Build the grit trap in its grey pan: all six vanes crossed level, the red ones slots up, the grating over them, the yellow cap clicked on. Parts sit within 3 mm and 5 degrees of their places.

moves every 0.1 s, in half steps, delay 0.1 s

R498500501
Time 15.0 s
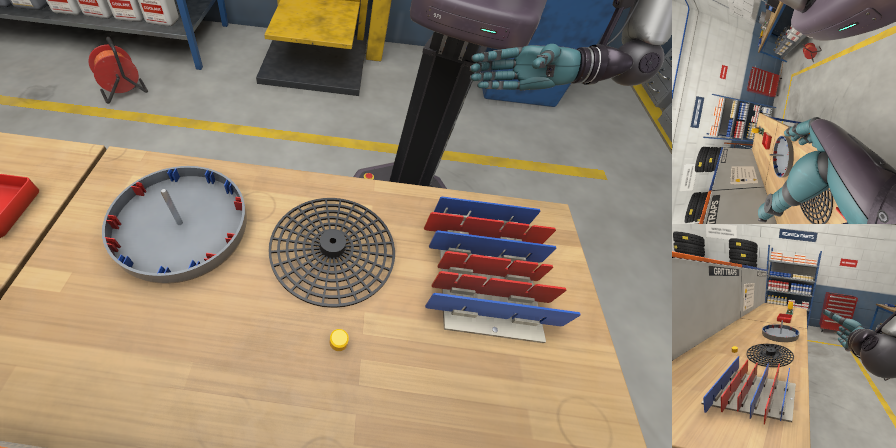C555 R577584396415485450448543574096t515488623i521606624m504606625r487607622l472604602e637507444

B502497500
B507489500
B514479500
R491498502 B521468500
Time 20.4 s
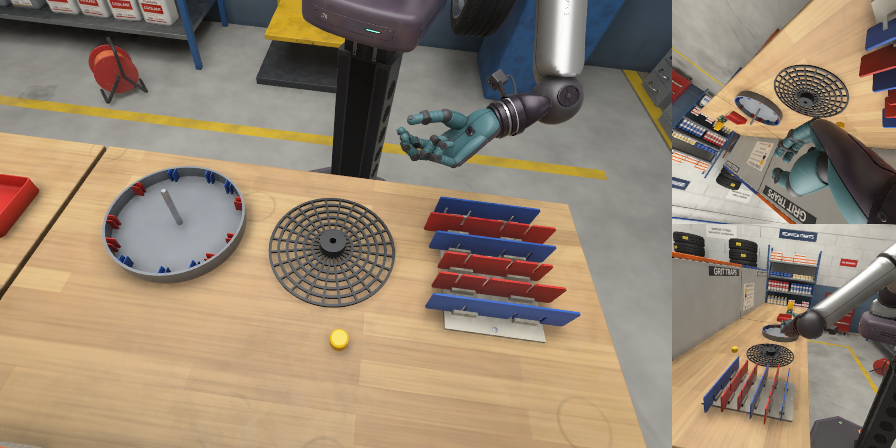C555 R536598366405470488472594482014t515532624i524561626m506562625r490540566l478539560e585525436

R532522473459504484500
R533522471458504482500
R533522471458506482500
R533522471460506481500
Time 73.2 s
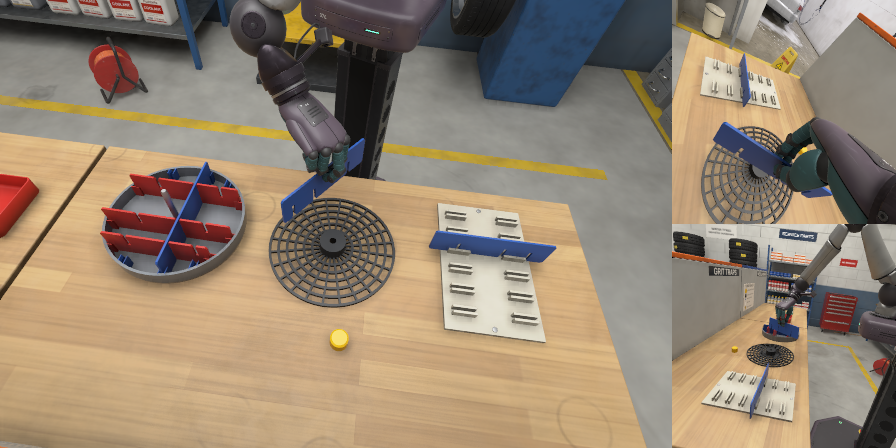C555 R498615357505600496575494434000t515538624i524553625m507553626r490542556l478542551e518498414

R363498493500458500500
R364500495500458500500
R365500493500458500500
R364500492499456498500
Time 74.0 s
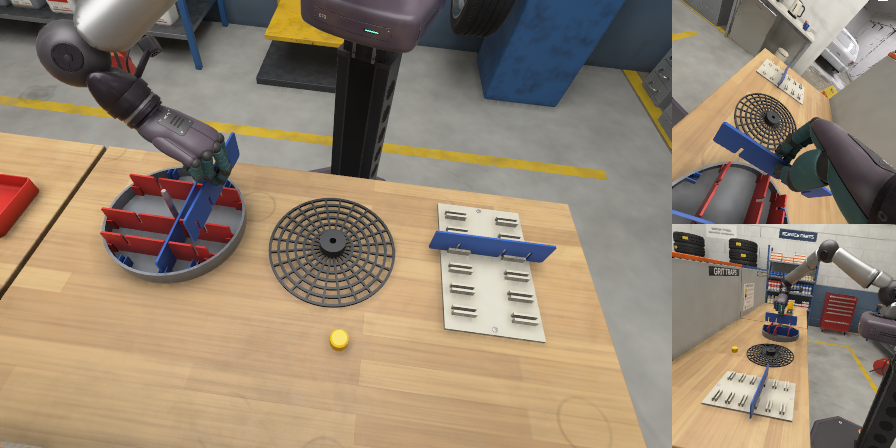C555 R453617354507600499597493478000t515538624i524553625m507553626r490542556l478542551e485524401

R476544498498492501500
R494526499
hold
hold
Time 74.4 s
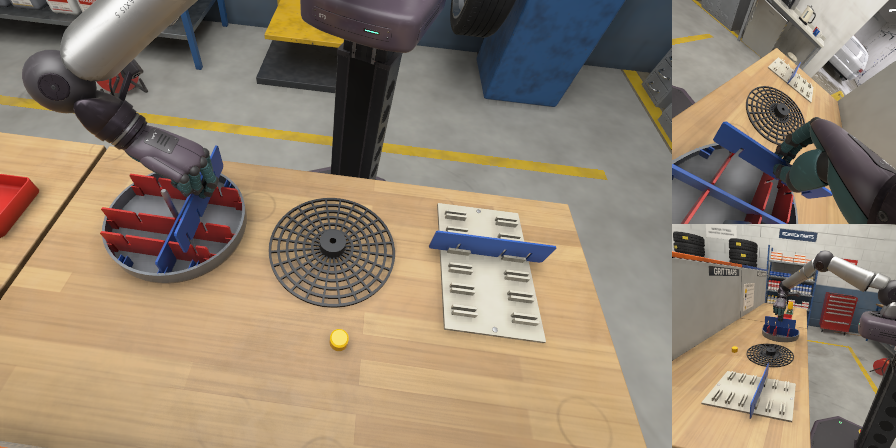C555 R446625353506600499599494486000t515539624i525553626m507553626r490543556l478542551e478535400

hold
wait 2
R501510507499500498500
R500522510496500498500
R500532510
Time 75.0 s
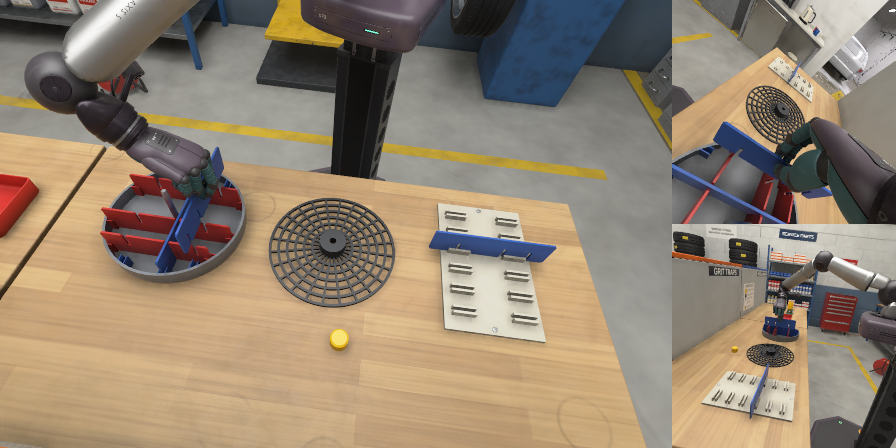C555 R446626354507600499599493486000t515539624i525553626m507553626r490543556l478542551e478535400

R501534507
R501540504
R501546502
R501552502
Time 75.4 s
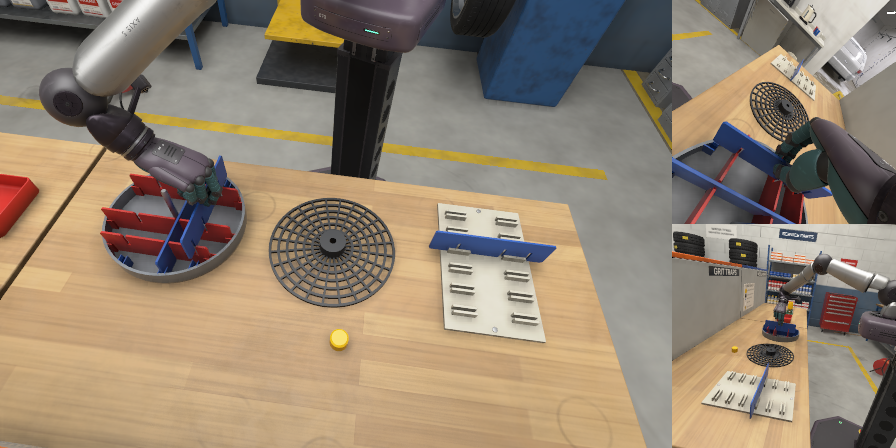C555 R446632355507600497599493486000t515539624i525553626m507553626r490543556l478542551e476538399

R501552502
R500546503
R500536503
R500522503
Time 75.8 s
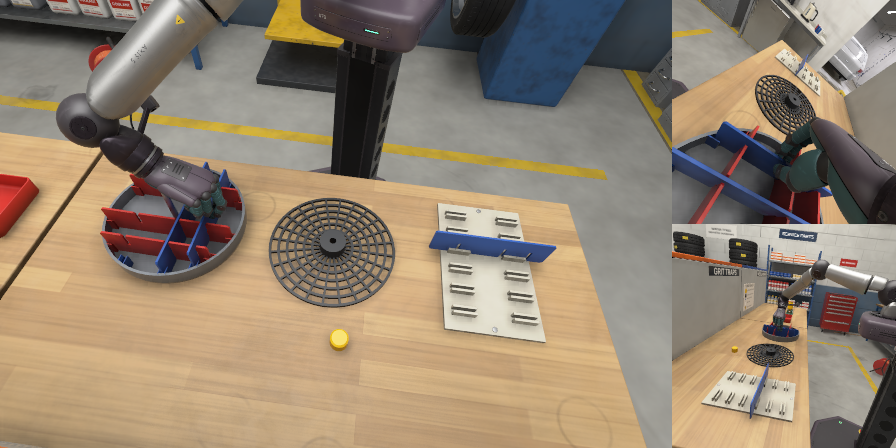C555 R446642354507600498599493486000t515539624i525553626m507553626r490543556l478542551e475545399

hold
hold
R500498503t501509497i498495498m499494497
Rt500503499i499498499m500498499
R500496503t500499500i500501500m500501500
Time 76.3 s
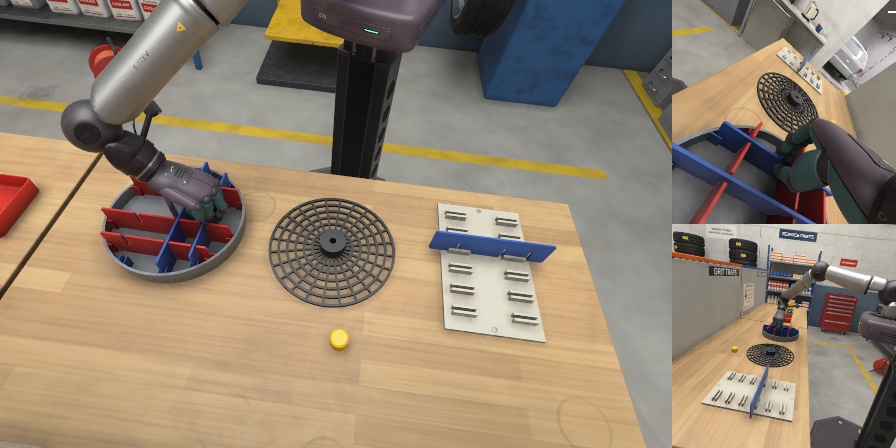C555 R446644354507600497599493486000t515538624i524553626m507553626r490543556l478542551e474547398

R501492502t500497500i501503500m500503500
R501474502t500496500i500505500m500505500
R501450502t500493500i500509500m500509500r500498503l501499504
R507420502500504500500t500496500i499507500m499507500r500499503l500499503
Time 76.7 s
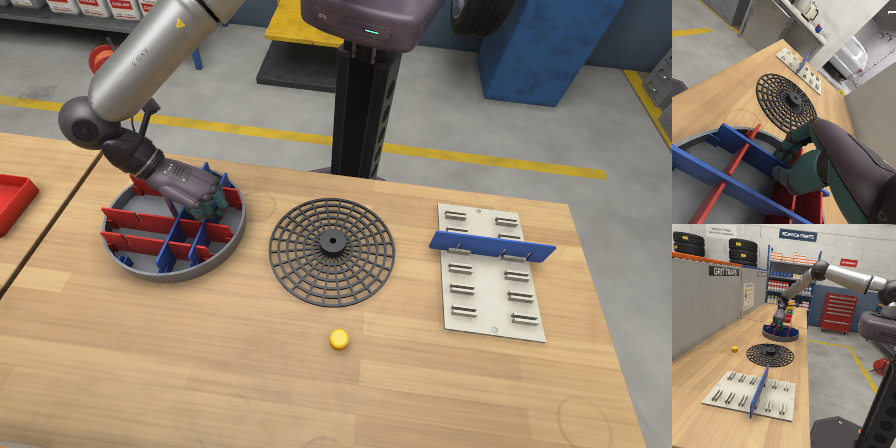C555 R446641354507600497599493486008t515534624i525557626m507557626r490543556l478541551e475546398

R520402500502508499500r500498506l501498506
R553410497504516499500r500499504l500499503
R588430495508526497500l500500503
R613458493510536497500r500500502l500500502
